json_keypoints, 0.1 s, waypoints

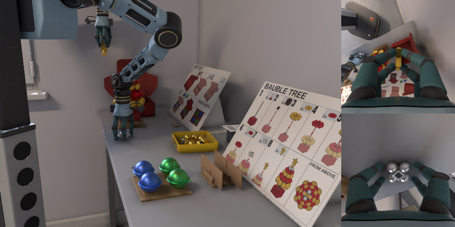R 311 -145 778, 0 0 -100, -94 -33 0, 62, tips 18 -39 131, 19 39 131, -19 39 131, -19 -39 131. L 544 157 1130, -1 0 -100, 92 39 -1, 5, tips 19 12 130, 19 -9 130, -19 -11 130, -19 10 130. Base. Camera -596 -904 1168, 83 49 -25, 51 -86 0
{"right": {"points": [311.0, -145.1, 897.7, 349.1, -131.5, 777.5, 272.0, -158.5, 777.8], "thumb": [18.2, -38.7, 131.1], "index": [18.6, 39.3, 131.0], "middle": [-18.6, 39.2, 131.2], "ring": [-18.6, -39.1, 131.0]}, "left": {"points": [545.0, 157.4, 1250.3, 555.8, 162.3, 1130.3, 532.7, 152.5, 1130.4], "thumb": [18.6, 12.0, 129.8], "index": [18.6, -9.3, 130.2], "middle": [-18.6, -11.4, 130.3], "ring": [-18.6, 9.7, 130.3]}, "base": [0.0, 0.0, 0.000]}

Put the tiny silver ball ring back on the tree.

{"right": {"points": [310.4, -145.0, 896.8, 339.3, -134.6, 776.7, 281.1, -155.0, 776.8], "thumb": [18.2, -26.7, 131.1], "index": [18.6, 27.3, 131.0], "middle": [-18.6, 27.2, 131.2], "ring": [-18.6, -27.1, 131.0]}, "left": {"points": [544.0, 157.8, 1250.4, 553.4, 161.3, 1130.4, 534.9, 153.5, 1130.4], "thumb": [18.6, -11.1, 117.7], "index": [18.6, 28.5, 100.7], "middle": [-18.6, 28.5, 98.4], "ring": [-18.6, -29.3, 99.3]}, "base": [0.4, -0.7, 0.001]}
